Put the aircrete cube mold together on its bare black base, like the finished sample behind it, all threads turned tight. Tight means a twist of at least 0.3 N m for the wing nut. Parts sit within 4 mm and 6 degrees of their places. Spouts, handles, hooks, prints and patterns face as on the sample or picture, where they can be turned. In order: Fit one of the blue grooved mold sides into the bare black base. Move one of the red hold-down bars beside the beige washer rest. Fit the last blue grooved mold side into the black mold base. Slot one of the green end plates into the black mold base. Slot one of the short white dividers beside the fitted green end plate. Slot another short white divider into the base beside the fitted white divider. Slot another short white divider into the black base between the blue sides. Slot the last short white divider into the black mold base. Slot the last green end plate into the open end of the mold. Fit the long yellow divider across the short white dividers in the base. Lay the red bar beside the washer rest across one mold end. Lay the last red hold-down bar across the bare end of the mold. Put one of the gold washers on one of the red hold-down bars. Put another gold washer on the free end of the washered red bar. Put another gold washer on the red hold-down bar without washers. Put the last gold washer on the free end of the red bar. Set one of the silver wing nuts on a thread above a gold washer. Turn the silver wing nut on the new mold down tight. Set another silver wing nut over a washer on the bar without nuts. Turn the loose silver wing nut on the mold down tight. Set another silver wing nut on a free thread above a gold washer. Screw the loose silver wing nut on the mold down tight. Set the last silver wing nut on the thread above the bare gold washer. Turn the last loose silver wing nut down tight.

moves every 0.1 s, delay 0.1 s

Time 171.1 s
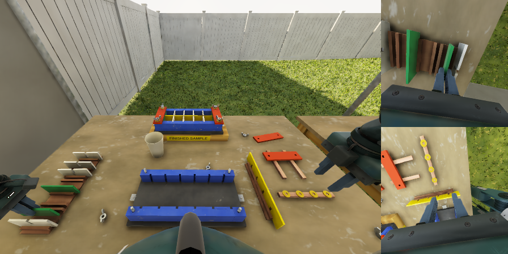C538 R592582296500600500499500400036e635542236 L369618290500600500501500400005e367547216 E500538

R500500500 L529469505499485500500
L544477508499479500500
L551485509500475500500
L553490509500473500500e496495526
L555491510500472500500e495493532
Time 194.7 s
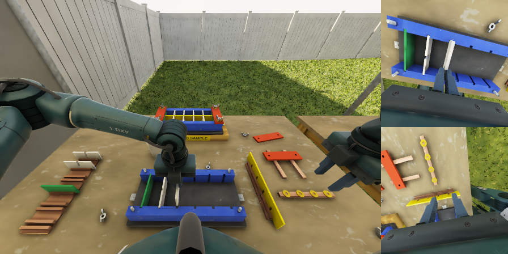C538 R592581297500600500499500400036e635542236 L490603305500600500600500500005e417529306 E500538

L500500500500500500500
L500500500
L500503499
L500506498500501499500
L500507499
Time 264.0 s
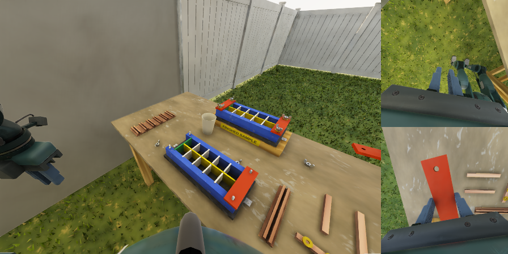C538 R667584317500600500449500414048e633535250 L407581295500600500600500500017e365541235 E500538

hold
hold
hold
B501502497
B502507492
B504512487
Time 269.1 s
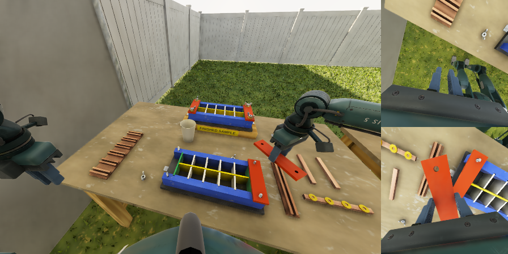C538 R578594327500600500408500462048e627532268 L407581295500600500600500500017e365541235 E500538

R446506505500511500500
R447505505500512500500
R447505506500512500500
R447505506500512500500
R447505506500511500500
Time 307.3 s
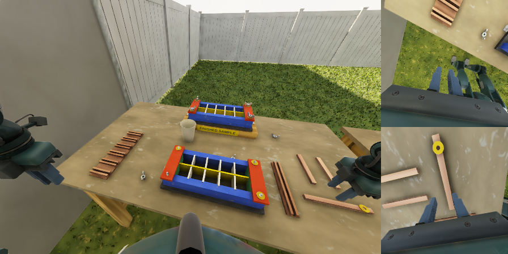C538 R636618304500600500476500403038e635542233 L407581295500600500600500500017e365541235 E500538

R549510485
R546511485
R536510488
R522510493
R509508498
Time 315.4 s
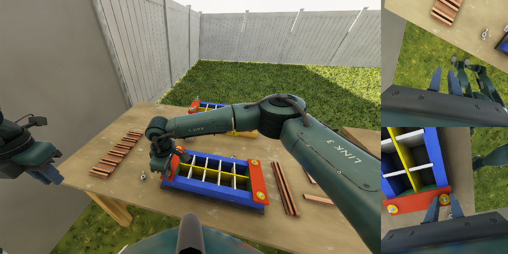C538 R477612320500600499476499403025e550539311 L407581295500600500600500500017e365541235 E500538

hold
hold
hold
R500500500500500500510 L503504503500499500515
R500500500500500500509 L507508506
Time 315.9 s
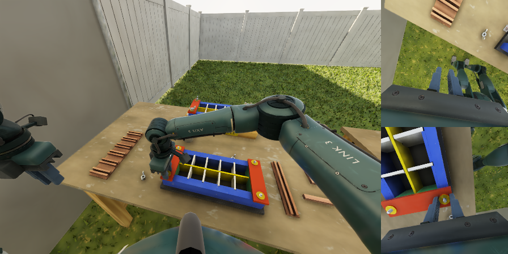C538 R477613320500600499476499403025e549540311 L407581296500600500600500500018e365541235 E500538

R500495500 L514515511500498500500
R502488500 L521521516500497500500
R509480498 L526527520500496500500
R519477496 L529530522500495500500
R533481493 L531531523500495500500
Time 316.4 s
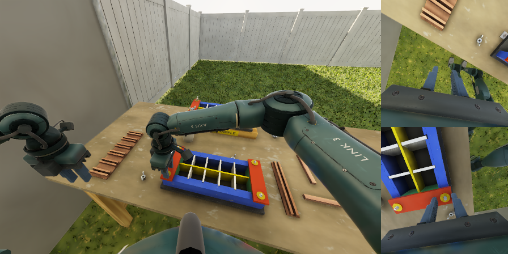C538 R480607320500600499476499403034e552537311 L417592304499600500600501506032e367535246 E500538

R545487490 L531531524501495499500
R551489489500500500500e552485493 L531532524501495499500
R552489489e553486489 L530532524501495500500
R551490489 L530531524500495500500
R552491488 L530531524500495500500
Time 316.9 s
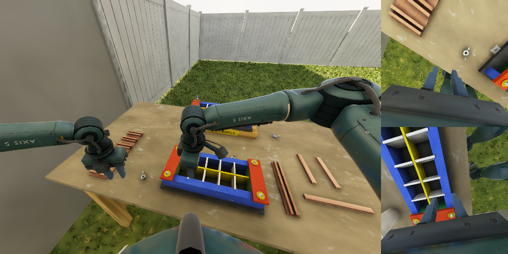C538 R504599315499600500476500403034e575529309 L434609316500600500599500515032e376530271 E500538

R551490489 L528528522501495500500
R551490489 L524524518501496499500
R551490488 L516517513501497499500
R550490489500500500500 L509510508
R550490489e545499460 L504504504
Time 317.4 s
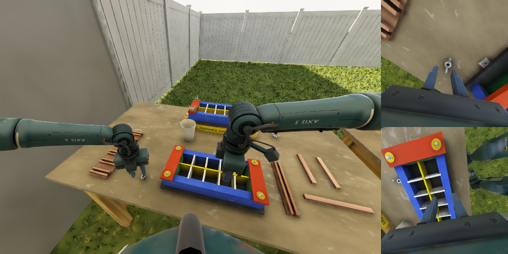C538 R532594309500600500476500403034e602527296 L446622326500600500597500522032e388535288 E500538

R551490489e541500456
R550490489 L500500500
R550490490
R550490490
R550490490
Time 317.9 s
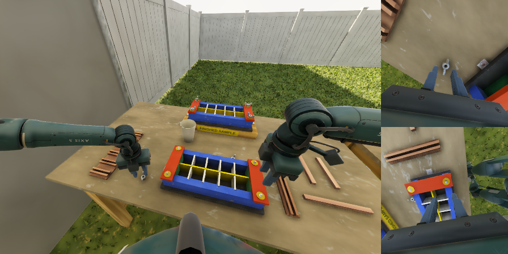C538 R559588303499600501476500403034e625530271 L447623327500600500597500522032e389536290 E500538

R550490490
R550490490
R546490491
R540492493
R529494495
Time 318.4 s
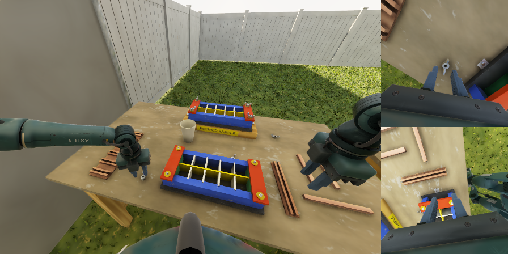C538 R585583298499600500476500403034e634538244 L447623327500600500598500522032e389536290 E500538

R519496497
R509498499
hold
R500500500500500500500
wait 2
L501502501500502500500
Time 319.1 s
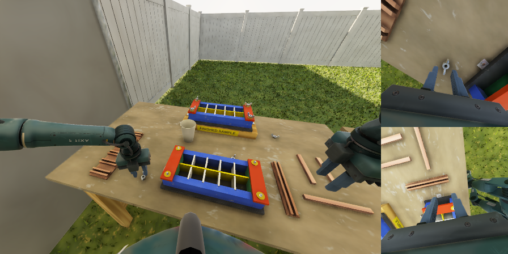C538 R593582296500600500476500403034e635541236 L447623327500600500598500522032e389536290 E500538

L501505503500504500500
L501509503500504500500
L501512502500504501500
L501514501
L500514501500501500500
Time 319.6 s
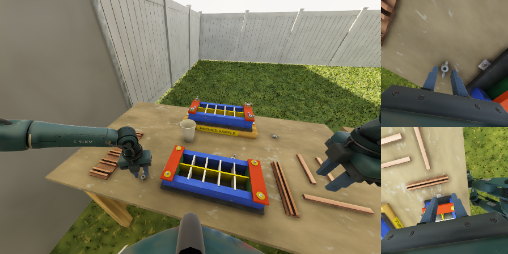C538 R592582296500600500476500403034e635541236 L447626328500600500599500517032e391538291 E500538

L499513500
L500512500
L500507500
hold
hold
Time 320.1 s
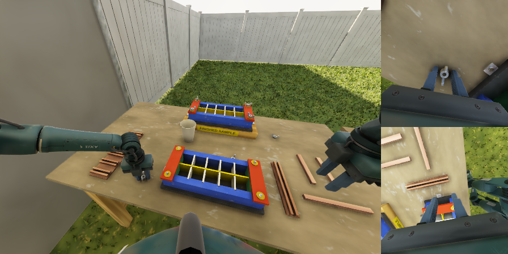C538 R592582296500600500476500403034e635541236 L447632328500600500599500516032e392541292 E500538

L500502500500500500468
hold
hold
hold
L499501499
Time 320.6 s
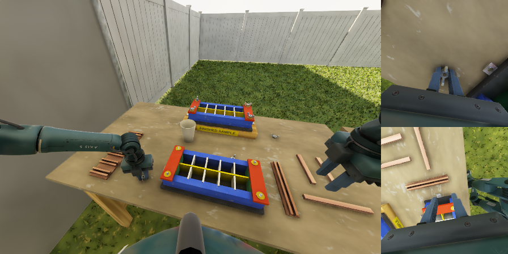C538 R592582296500600500476500403034e635541236 L447632328500600501599500516018e392541292 E500538

L499495499
L499487500
L500472501
R500500500 L501460500500499500500
L508454498500492500500
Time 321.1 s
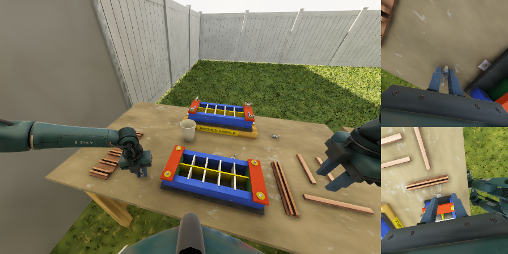C538 R592582296500600500476500403034e635540236 L447624328500600500599500516018e391538291 E500538

L517455496499484500500
L528465494499476501500e513480509
L535477493500470501500
L538485492500467500500
L538487492500466500500
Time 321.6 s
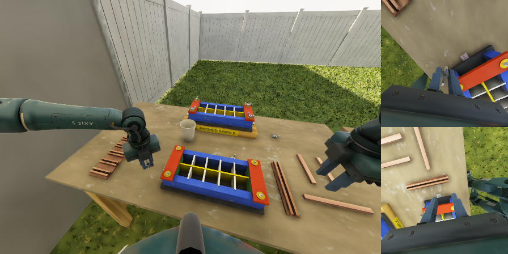C538 R592582296500600500476500403034e635540236 L460605325499600500585500553018e395528293 E500538

L538486492500466500500
L537488492500467500500
L533498493500470500500e527493513
L527510494500475500500
L516515497500485500500
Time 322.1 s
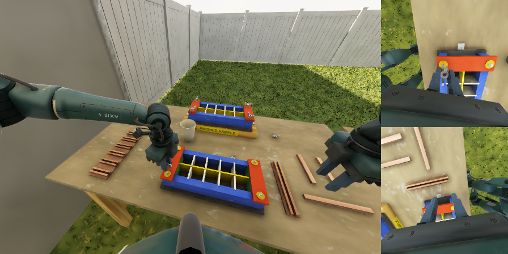C538 R592582296500600500476500403034e635540236 L479601321499600500542501591018e409524301 E500538

L506515499
L501509500501499499500
hold
hold
hold
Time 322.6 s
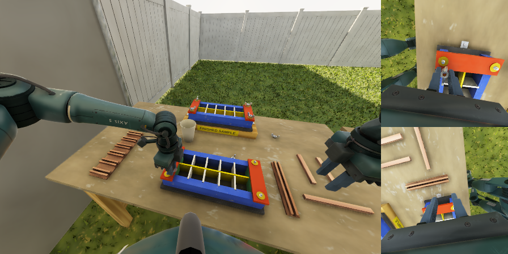C538 R592581296500600500476500403034e635540236 L482606321500600500533500594018e413526304 E500538

L496501500
L493501499
L490502499
L488503500
L491504500
L495504500
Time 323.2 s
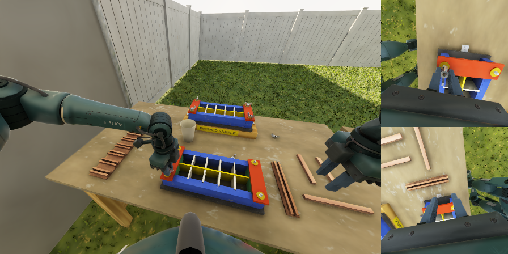C538 R592581296500600500476500403034e635540236 L478607320500600500533500594018e410526302 E500538

L499504500
L501503500
L502503500
hold
L500502500
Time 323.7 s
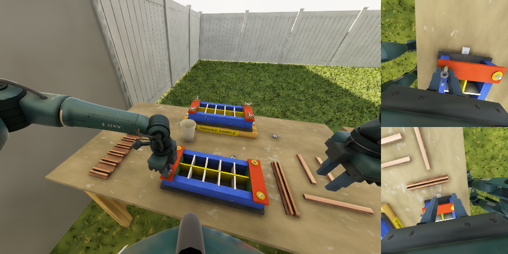C538 R592581296500600500476500403034e635540236 L477609320500600500533500594018e409528302 E500538

L500503500
L500503500500500499500
L500501500
hold
hold
L500501500500512500500
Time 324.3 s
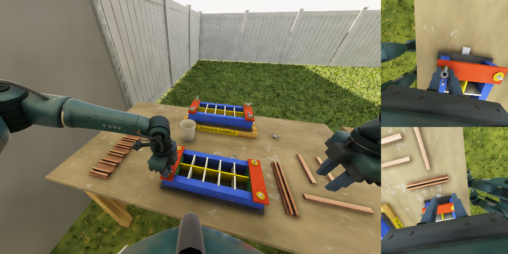C538 R592581296500600500476500403034e635540236 L477610320500600500533500594018e409528302 E500538

L500501500500525500500
L500501500499538499500
L500501500499547499500e500501500
L500501500500551500500
L500501500500551500500
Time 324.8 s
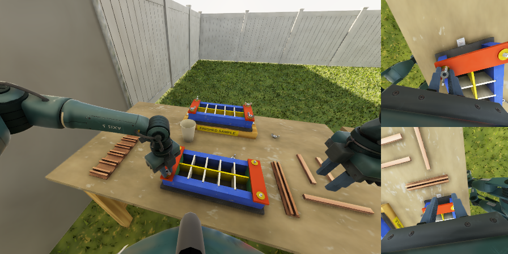C538 R592581296500600500476500403034e635540236 L477610320501600500575500566018e409529302 E500538

L500501500500552500500
L500501500500552500500
L500501500500552500500e500500500
L500501500500552500500
L500501500500552500500
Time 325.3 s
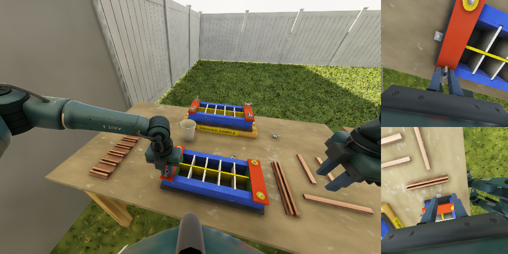C538 R592582296500600500476500403034e635540236 L477610320500600500597500476018e409529302 E500538

L500501500500552499500
L500501500499552500500e499500500
L500501500500552500500
L500501500500551500500
L500501500499551500500
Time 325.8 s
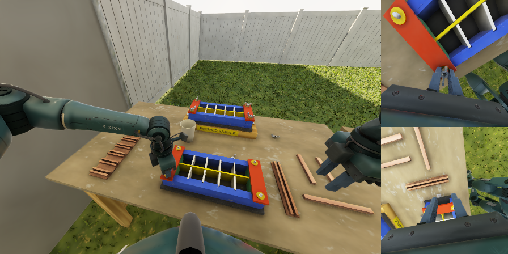C538 R592582297500600500476500403034e635540236 L477610320500600501536500407018e409530302 E500538

L500501500499552500500e499500500
L500500500500551500500
L500500500500543500500
L500500500499532500500
L500500500499518500500
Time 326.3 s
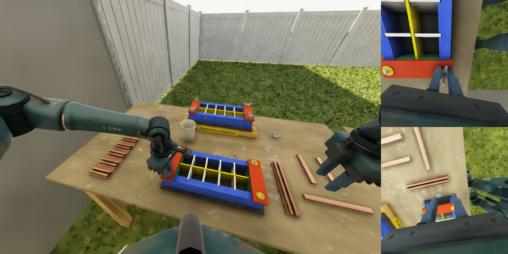C538 R592582296500600500476500403034e635540236 L477610320500600500450501414018e408531302 E500538

hold
hold
hold
L500500500500500500524
hold
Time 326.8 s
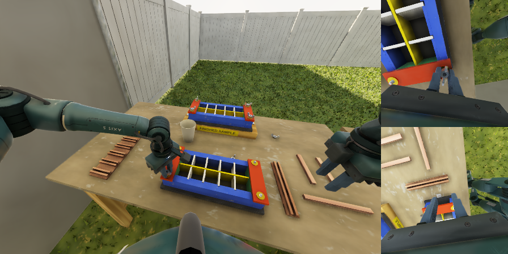C538 R592582296500600500476500403034e635540236 L477610320500600500437500423018e408531302 E500538

hold
hold
hold
hold
L500499500
L501496501
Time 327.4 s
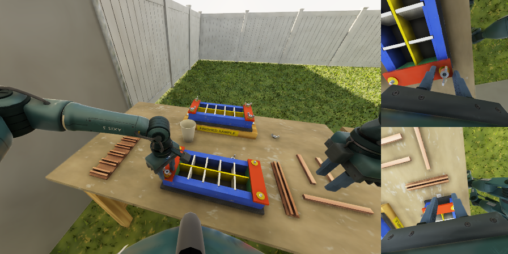C538 R592582296500600500476500403034e635540236 L477610320500600500437500423042e408531302 E500538

L499495505500495500500
L495497511500488500500
L491500514500482500500
L491501512500480500500e497498498
L494500512500480500500
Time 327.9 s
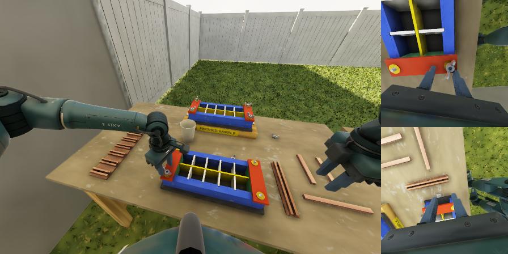C538 R592582296500600500476500403034e635540236 L475609325500600500453500412042e407531302 E500538

L498499515500481500500
L502500515500481500500
L503500512500480500500
L509500507500480500500
L518500502501481500500
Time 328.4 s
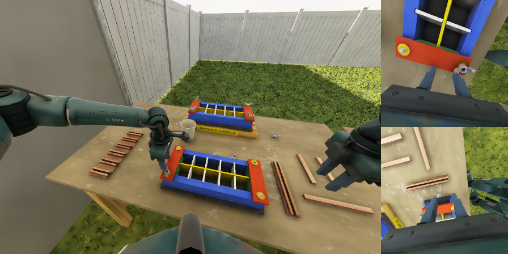C538 R592582296500600500476500403034e635540236 L475609331500600499488500401042e409531302 E500538

L519500499501481500500
L514500496500480500500
L505501491500480500500
L501500486500481500500e499495499
L498500484500481500500e497495498
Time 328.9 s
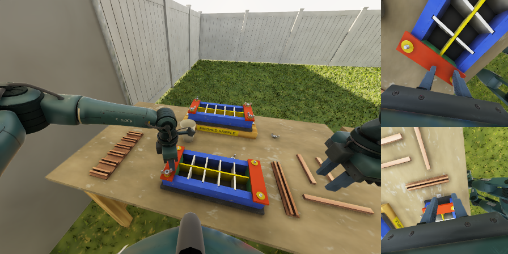C538 R592582296500600500476500403034e635540236 L481609329500600500524500403041e414531305 E500538

L496500485500481500500e494497497
L489500485500480500500e488497494
L479500484499480500500e478495489
L475501485499481500500
L479501490499481500500
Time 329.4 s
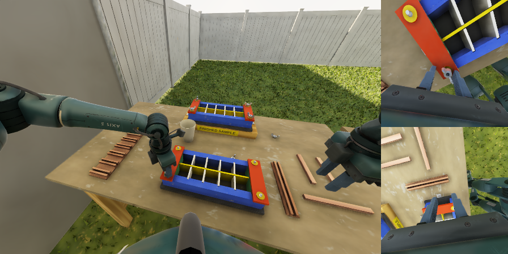C538 R592582296500600500476500403034e635540236 L475609321501600500557500418042e408528302 E500538

L484500498500480500500
L485500504500480501500
L487500507500481501500
L490500508500481500500
L497500511500480500500
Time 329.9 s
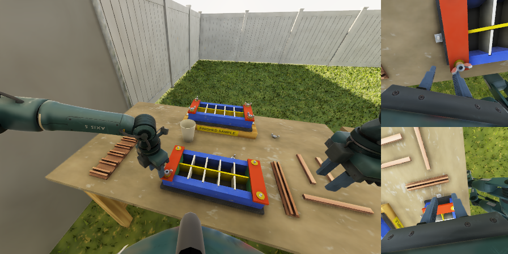C538 R592582297500600500476500403034e635540236 L467609321500600500582500443042e401528298 E500538

L505501517500480500500
L509500518500481500500
L508500512500481500500e511497506
L510500502500480500500
L513500496501480500500
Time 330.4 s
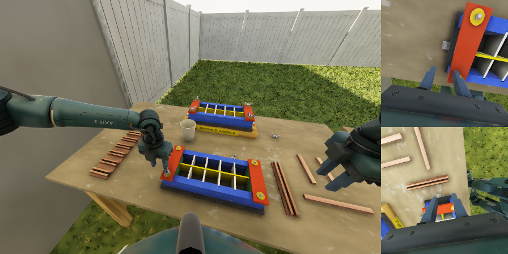C538 R592582296500600500476500403034e635540236 L470609327501600499597499477042e404528299 E500538

L514500493501481500500
L512500491500481500500
L509500484500480500500
L507500474500480500500
L504500472500481500500
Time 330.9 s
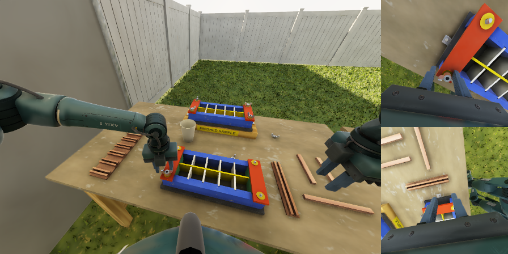C538 R592582296500600500476500403034e635540236 L475609322500600501599500514041e408527301 E500538

L501500476499481500500
L496500484499481500500
L490500488499480500500
L488500490500480500500e489496493
L489500493500481500500e491496494
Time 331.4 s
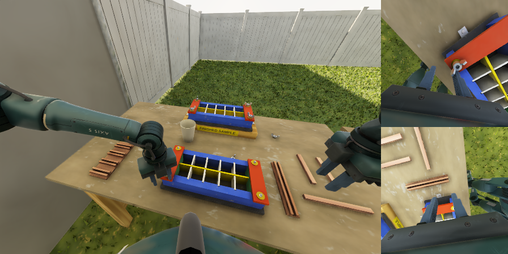C538 R592582296500600500476500403034e635540236 L473609312501600500588499548042e405526300 E500538

L489500501500481500500
L486501511499480500500
L488501515499480500500
L493501513500480501500
L502500510500480501500
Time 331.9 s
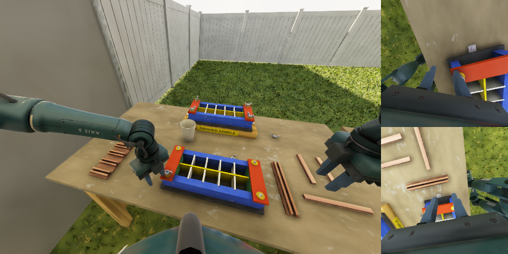C538 R592582296500600500476500403034e635540236 L468609315501600500565500576042e400526297 E500538

L509500511500481500500
L512500511501481500500
L513500508501480500500
L515500502500480500500e516497508
L519500497500481500500
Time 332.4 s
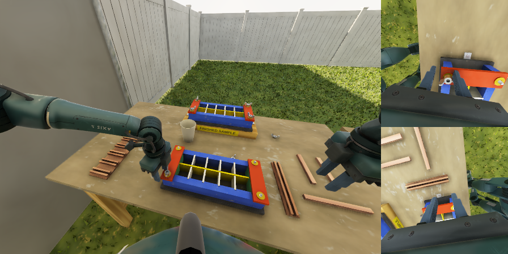C538 R592582296500600500476500403034e635540236 L473610319500600500533500594041e405527300 E500538

L517500496500485500500
L511500497
hold
hold
hold
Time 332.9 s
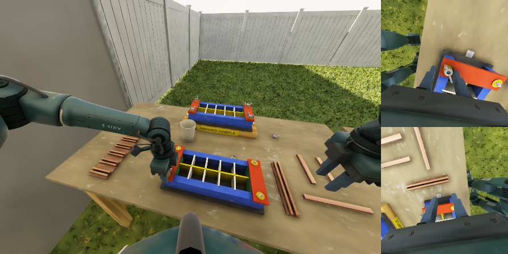C538 R592582296500600500476500403034e635540236 L478610318500600500516500599042e410526302 E500538

L499500504500500500500
L498500508500500500460
L498500507500500500460
L499500503500500500463
hold
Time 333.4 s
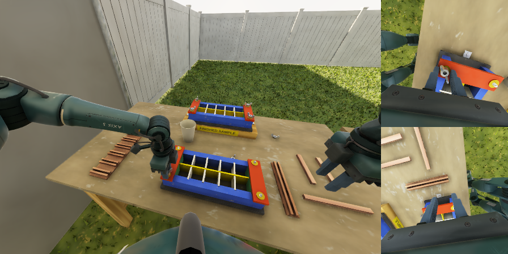C538 R592582296500600500476500403034e635540236 L478610320500600500516500599023e410526302 E500538

hold
hold
L500500500500502500500
L500500500500511500500
L500500500500522500500
L500500500500535499500
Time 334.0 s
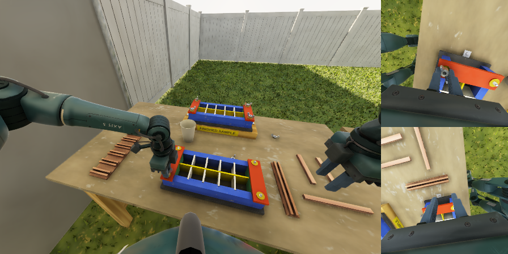C538 R592582296500600500476500403034e635540236 L477610320500600500523500597017e410527302 E500538

L500500500500544499500
L500500500500548499500e498500499
L500500500500549499500
L500500500500549499500
L500500500500548499500
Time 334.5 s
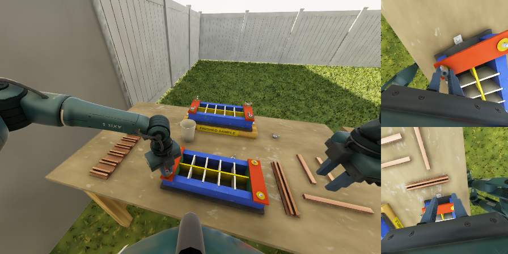C538 R592581296500600500476500403034e635540236 L477610320500600500585500553017e410527302 E500538

L500500500500540499500
L500500500500530499500
L500500500500517499500e501499500
hold
hold
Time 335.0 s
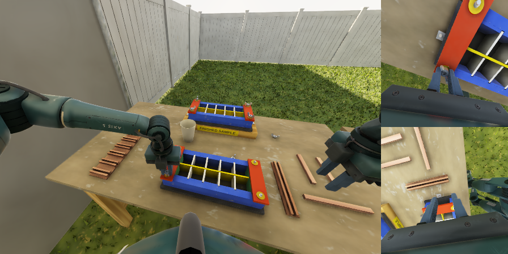C538 R592581297500600500476500403034e635540236 L477610320500600500600500493017e409528302 E500538

hold
L500500500500510499500
L500500500500522499500
L500500500500533499500
L500500500500541499500
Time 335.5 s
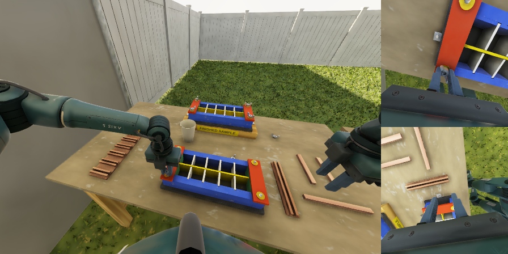C538 R592582296500600500476500403034e635540236 L477610320500600500597500477017e409528302 E500538

L500500500499545499500
L500500500499544500500e500499500
L500500500499537500500
L500500500499528500500
L500500500499515500500
